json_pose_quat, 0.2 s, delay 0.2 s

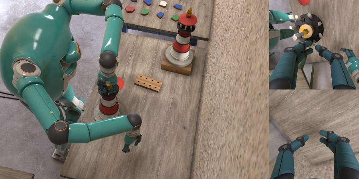R 530 -307 133, 0 0 -100, 37 93 0, 30, tips 0 -24 145, 12 23 146, -12 23 147. L 374 -143 314, -5 7 -100, 96 -26 -6, 5, tips 0 11 146, 12 -13 147, -12 -10 146. Base. Camera 633 -941 1504, -10 57 -82, 97 23 4
{"right": {"position": [0.530, -0.307, 0.133], "rotation": [0.001, 0.188, 0.982, -0.002], "gripper": 0.030, "thumb": [0.000, -0.024, 0.145], "index": [0.012, 0.023, 0.146], "middle": [-0.012, 0.023, 0.147]}, "left": {"position": [0.374, -0.143, 0.314], "rotation": [0.043, -0.794, -0.606, -0.004], "gripper": 0.005, "thumb": [0.000, 0.011, 0.146], "index": [0.012, -0.013, 0.147], "middle": [-0.012, -0.010, 0.146]}, "base": [0.000, 0.000, 0.000]}

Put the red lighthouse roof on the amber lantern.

{"right": {"gripper": 0.029}, "left": {"position": [0.362, -0.138, 0.359], "rotation": [0.043, -0.798, -0.601, -0.004], "gripper": 0.013, "thumb": [0.000, 0.015, 0.146], "index": [0.012, -0.015, 0.146], "middle": [-0.012, -0.013, 0.146]}}
